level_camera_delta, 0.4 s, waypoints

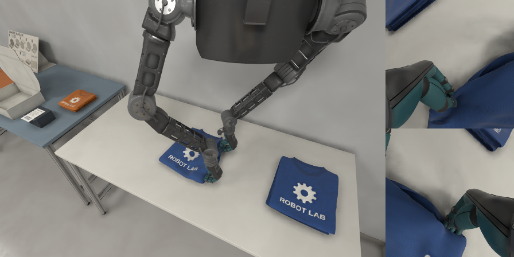R 74 928 633, -44 87 22, 78 49 -38, 0, tips 13 51 123, 22 48 125, 3 47 126, -13 47 122. L 167 928 808, -45 87 21, -78 -50 38, 0, tips 15 -34 125, 21 -50 125, 2 -49 126, -13 -47 121. Base. Camera 1745, 0 69 73, 100 0 0

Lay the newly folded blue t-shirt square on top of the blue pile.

R506497496502500502526t502474502i500521501m501523500r500524500 L501502499500500500500t505460479i498522489m503512492r500500500
